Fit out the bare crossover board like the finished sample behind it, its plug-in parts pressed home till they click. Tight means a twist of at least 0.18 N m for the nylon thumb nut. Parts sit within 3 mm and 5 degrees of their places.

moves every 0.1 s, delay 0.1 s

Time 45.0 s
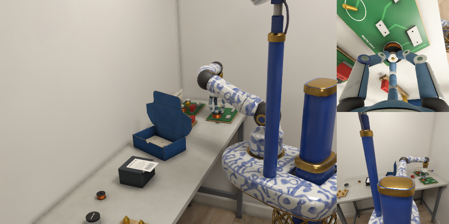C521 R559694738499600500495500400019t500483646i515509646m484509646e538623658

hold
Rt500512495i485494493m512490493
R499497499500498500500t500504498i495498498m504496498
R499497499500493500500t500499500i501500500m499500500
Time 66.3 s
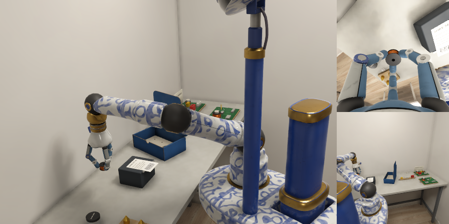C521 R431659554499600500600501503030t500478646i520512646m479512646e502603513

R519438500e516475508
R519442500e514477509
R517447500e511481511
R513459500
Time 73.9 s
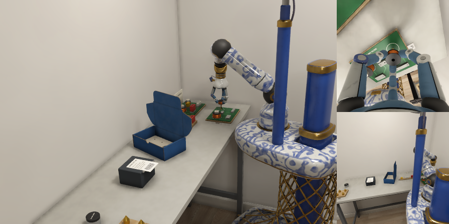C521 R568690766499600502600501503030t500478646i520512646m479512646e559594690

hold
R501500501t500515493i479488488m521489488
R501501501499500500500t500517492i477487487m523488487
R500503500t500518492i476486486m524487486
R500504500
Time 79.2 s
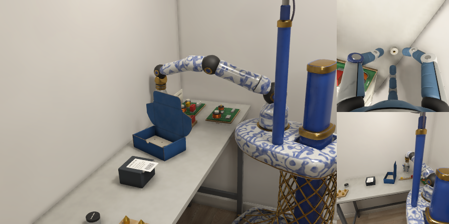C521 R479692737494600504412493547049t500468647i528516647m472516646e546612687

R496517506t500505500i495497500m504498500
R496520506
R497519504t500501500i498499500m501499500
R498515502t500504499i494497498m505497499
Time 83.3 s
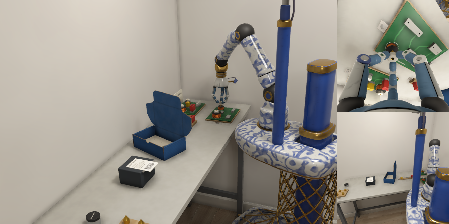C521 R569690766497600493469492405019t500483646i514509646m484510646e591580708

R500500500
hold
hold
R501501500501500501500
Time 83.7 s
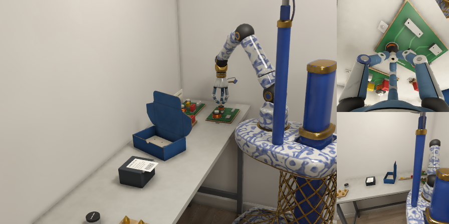C521 R569690766497600492469492405019t500483646i514509646m484510646e591580708

R501503500502500502500
R501504500502500501500
R500504500
R500505499
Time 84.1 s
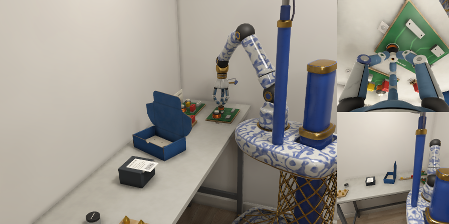C521 R569692766496600495469494405019t500483646i514509646m484510646e591580708

R500506499
R500506500
R500506501
R500504500
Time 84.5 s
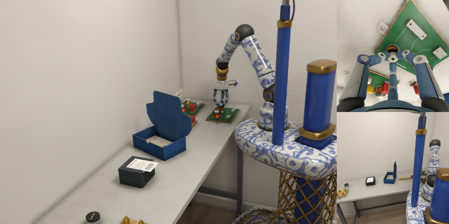C521 R569694766495600495469494405019t500484646i514509646m484510646e591581709

hold
hold
R500502500500506500500
R500502500500513500500
R500501500500523500500t500514493m519487488
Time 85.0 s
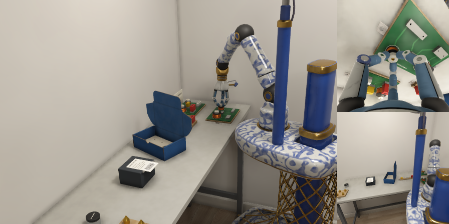C521 R569694766495600495460494409019t500484646i514508646m484510646e590581709

R500501500500534500500
R500502500500544500500
R500501500500551500500e487500490
R500501499500554500500
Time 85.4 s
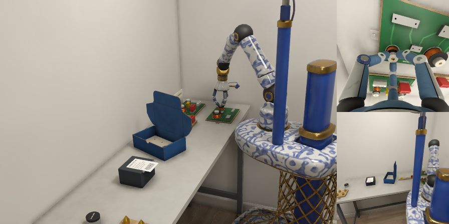C521 R569694766493600498414493449019t500483646i515508646m484510646e587580706

R500501499500555500500
R500501500500555500500
R500501500500555500500e482505487
R500500500500555500500
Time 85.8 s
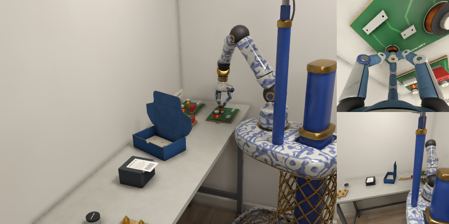C521 R569695766494600502402493519019t500483646i515508646m484510646e580581701

R500500500500555500500
R500500500500555500500
R499500500500554500500e477512487
R499500501500554500500
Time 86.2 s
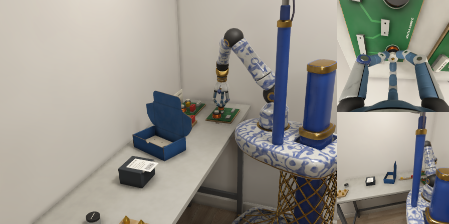C521 R568695766497600505448494586019t500483646i515508646m484510646e572585696

R499499501501554499500i479491488m518488489
R500499501501554500500
R500499501501554500500
R500499501500554500500e479520494
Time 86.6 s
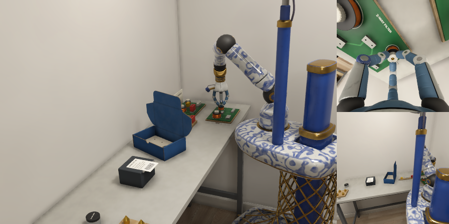C521 R568695766502600504528495596019t500483646i515508646m484509646e562592692

R500499501500554500500
R500499501501554500500
R500499501501554500500e485520499
R500499501500554500500
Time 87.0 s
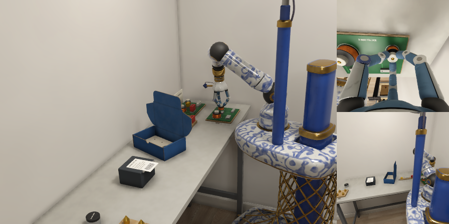C521 R568695766505600499594495535019t500483646i514508646m484509646e555601691

R500499501500554501500
R500499501501554501500e490517502
R500499501501554500500
R500499501500554500500
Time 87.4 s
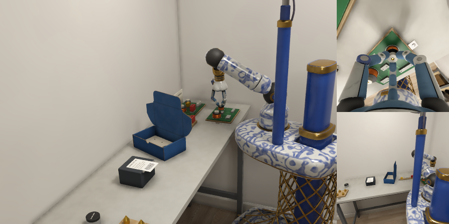C521 R569695766503600496593495464019t500483646i514509646m484510646e550608692

R500499501500554500500e494513503
R500498500500554500500
R500498500500552500500e495511500
R500499500500541501500
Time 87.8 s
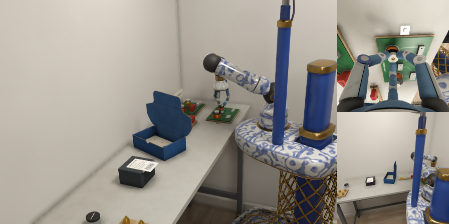C521 R569695766499600493537494407019t500484646i515509646m484510646e548614693

R500498500501527500500
R500498500500514500500
hold
hold
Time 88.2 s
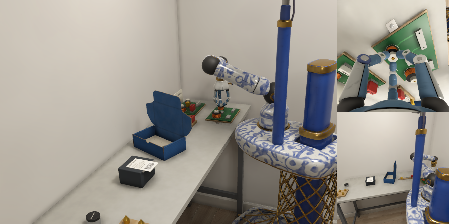C521 R569695766497600493503493400019t500484646i515509646m484510646e547615693

Rt500511495i484492491m514490491
R499499500500498500500t500504499i494497498m505496498
R499499500500494500500t500499500i501500500m499500500
R500499500501488500500t500499500i501501500m499501500
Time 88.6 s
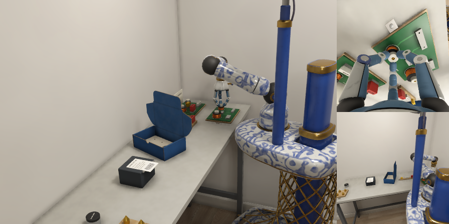C521 R569695766497600493506494400021t500482647i516509647m484510646e547615693

R500499500501478500500t500498499i501501499m498501499e501497499
R500499500500469500500t500498499i501500499
R500500500500459500500t500496500i503501500m497502500
R500500500500450500500t500497500i503501500m498501501e505489498
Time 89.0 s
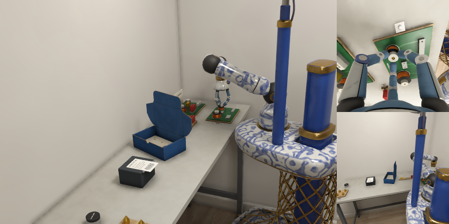C521 R569695766500600494550495413026t500480646i518511647m481511645e549612693

R500500500501447500500
R500500500501447500500t500499501
R501499500500447500500t500499501e508485498
R501499499500447501500m499500500
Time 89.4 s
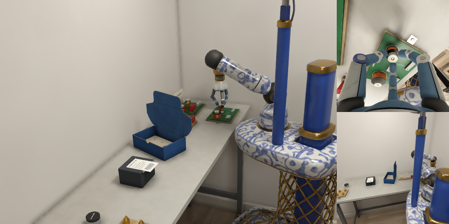C521 R569695766502600497597497476030t500477647i520512647m480512646e552606692

R500500499500447501500t500499500e510484500
R501500500500447500500
R500500500500447500500
R500500500499447501500e514483504
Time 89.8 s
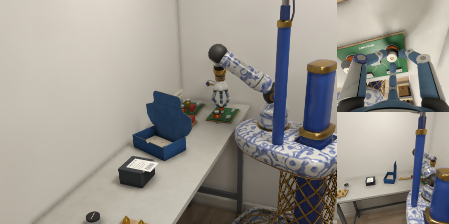C521 R569695766502600500584498554032t500476647i520512647m479512646e557598692

R501500500499448501500
R501500500499448500500
R501499500499447500500
R500500500499447500500e516488507
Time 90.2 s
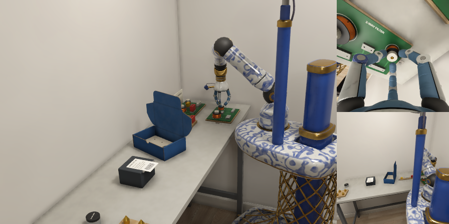C521 R569695766500600500519500598032t500476647i520512647m479512646e565591695

R500500500499447500500
R500500500499447500500
R500500500499447500500e514491508
R500500500499447500500
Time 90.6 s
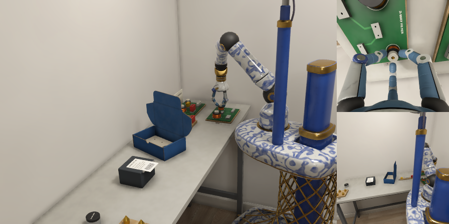C521 R569695766499600500442499581032t500476647i520512647m479512646e572586698

R500500499499447500500
R501500500500447500500
R500500500500447500500e512494506
R499499500500450500500
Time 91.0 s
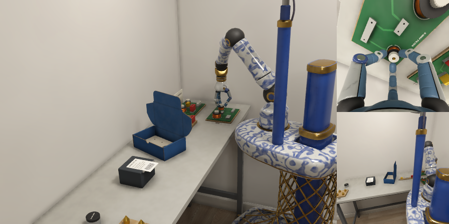C521 R569695766499600500401499513032t500476647i520512647m479512646e578583702

R499500500500460500500
R501500500500473500500
R500500500500486500500
hold
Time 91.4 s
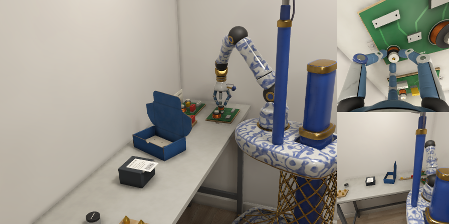C521 R569695766499600500405499469032t500476647i520512647m479512646e582582703

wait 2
R500499499t500505500i495497500m504498500
R500499499500501500500
R500499500500502500500t500505500m504498500
R500499500500502500500t500505500m504497500
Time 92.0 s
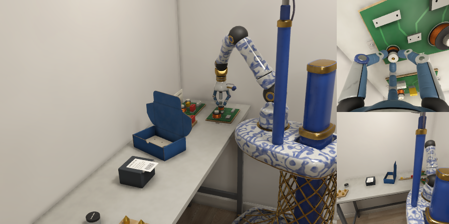C521 R569695766499600500405499470024t500480647i517510647m482511647e582582703

R500499500500505500500t500505500i499500499m504497500
R500499500500510500500t500501500i498499499m501500500
R500499500500520500500t500506497i490495496m507496496
R499499500500531500500t500511494i483491492m513491492
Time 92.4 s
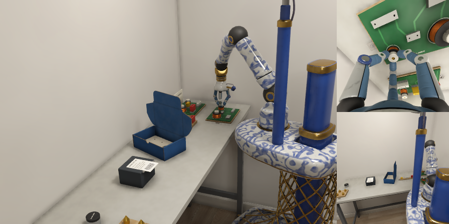C521 R569694766499600500402499482023t500482648i518510647m484511647e581582702

R500499500500542500500e486506492
R500499500500551500500t500512494i484492492m513491493
R500499500500554500500t500513493i482491490m514490491
R500498500500555500500t500515492i481490489m516489490
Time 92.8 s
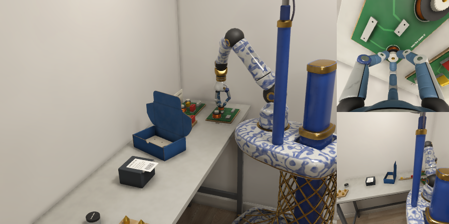C521 R569695766499600499418499557020t500483647i516509647m485509646e575585700

R500498500500555500500i480489488m517489489e483509491
R500498500501555500500
R500498501501555500500m517489490
R500498501500555500500
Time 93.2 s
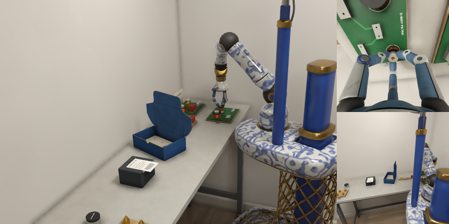C521 R569695766499600500488500599019t500483646i516508647m485509646e567589696

R500498501500555500500e483513492
R500498500500555500500
R500497500501555500500
R500497500501555500500e485514492
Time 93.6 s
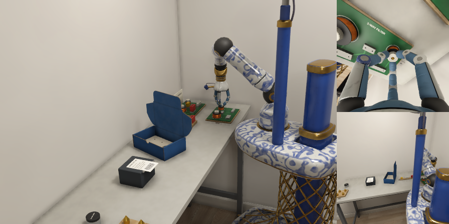C521 R568695766499600499557501582019t500482646i515508647m485509646e560595694

R500497500500556500500
R500497500500556500500
R501497500501555500500e487515494
R501497500501555500500
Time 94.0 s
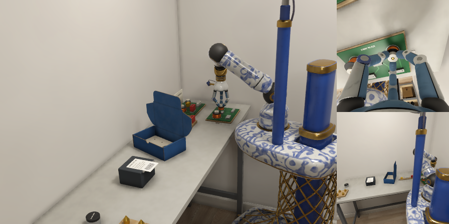C521 R569695766499600499599501511019t500482646i515508647m485509646e554602691

R500497500500555501500
R500497500500555501500e489516496
R500497500501555500500
R500497500501555500500
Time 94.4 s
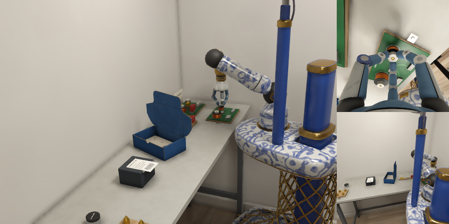C521 R569695766499600499574500433019t500483646i515508647m485509646e549609690

R500496500500555501500i481490489m516488489e492515497
R500496500500553500500
R500497500500542500500
R500497500500528500500
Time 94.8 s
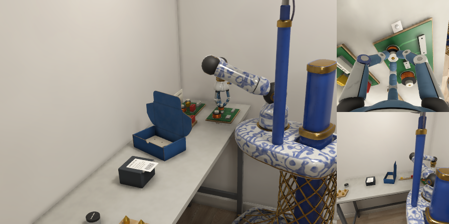C521 R569696766499600499498499400019t500483646i516509647m485509646e546615689

R500496500500514500500
hold
hold
Rt500512495i485492492m512491493
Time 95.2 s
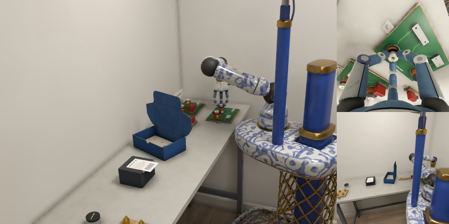C521 R569696766499600499485499401019t500483646i516509647m485509646e546616689

R500496500500498500500t500504499i495497498m504497498
R500496500500494500500t500499500i501500500m499500500
R500497500500489500500t500499500i501500500m499501500
R500498500500479500500t500498499i501500499m499501499e502496500
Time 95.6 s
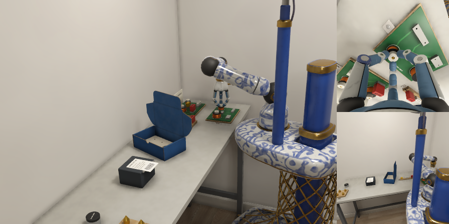C521 R569695766499600499494499400023t500481647i518510648m484509647e546614689

R500500500500469500500t500497499i501501499m498501499
R501501500500458500500t500496500i504502499m496502500
R501500500500450500500t500496500i504502499e507487502
R501500500500446499500i503502500
